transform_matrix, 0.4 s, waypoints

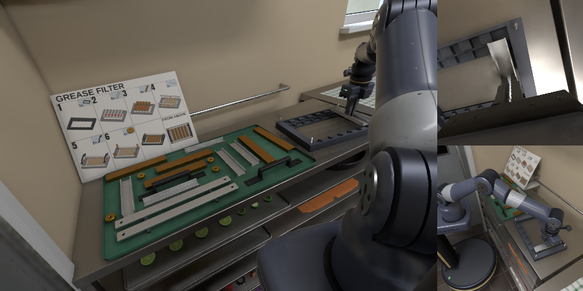R 610 -370 44, 7 2 -100, 17 -99 -1, 7. Base. Camera -65 244 417, 85 -9 -52, -17 -98 -10
matrix: 0.984 0.168 0.066 0.610 0.167 -0.986 0.019 -0.370 0.068 -0.008 -0.998 0.044; gripper: 0.007
base: 0.000 0.000 0.000

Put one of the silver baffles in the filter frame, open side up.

matrix: 0.985 0.167 0.042 0.608 0.167 -0.986 0.015 -0.370 0.044 -0.007 -0.999 0.026; gripper: 0.011
base: 0.000 0.001 0.000
